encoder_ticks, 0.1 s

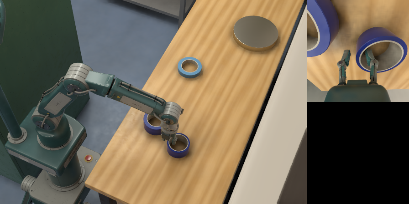R joints 80 25 85 0 70 -80, 113 -531 34, 0 0 -100, 0 -100 0, 33. Base. Camera -717 -837 1570, 52 24 -82, 42 -91 1
2960,2331,3016,2049,2841,1136,33,0,0,2048

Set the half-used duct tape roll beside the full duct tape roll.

2960,2329,3018,2048,2838,1136,33,0,0,2048
